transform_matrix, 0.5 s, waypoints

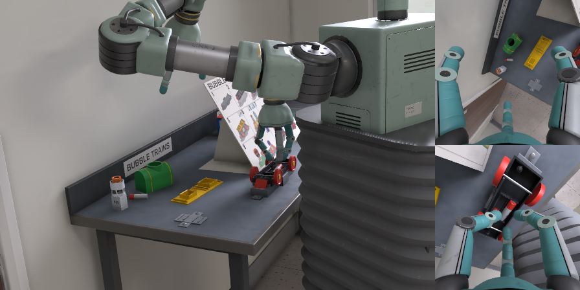R 361 58 76, 0 0 -100, -86 -52 0, 25, tips 0 -20 147, 18 10 147, -18 11 147. L 458 302 332, 46 9 -89, -16 -97 -18, 142, tips 0 82 147, 71 -41 147, -71 -41 147. Base. Camera -796 970 566, 81 -51 -29, -55 -83 -7
right matrix: 0.516 -0.857 0.000 0.361 -0.857 -0.516 -0.001 0.058 0.001 0.000 -1.000 0.076; gripper: 0.025; thumb: 0.000 -0.020 0.147; index: 0.018 0.010 0.147; middle: -0.018 0.011 0.147
left matrix: 0.875 -0.163 0.456 0.458 -0.228 -0.969 0.092 0.302 0.427 -0.184 -0.885 0.332; gripper: 0.142; thumb: 0.000 0.082 0.147; index: 0.071 -0.041 0.147; middle: -0.071 -0.041 0.147
base: 0.000 0.000 0.000

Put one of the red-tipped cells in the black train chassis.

right matrix: 0.793 -0.609 -0.001 0.378 -0.609 -0.793 -0.003 0.031 0.001 0.003 -1.000 0.076; gripper: 0.006; thumb: 0.000 -0.010 0.147; index: 0.009 0.005 0.146; middle: -0.010 0.005 0.147
left matrix: 0.875 -0.163 0.455 0.458 -0.229 -0.969 0.093 0.302 0.426 -0.185 -0.885 0.332
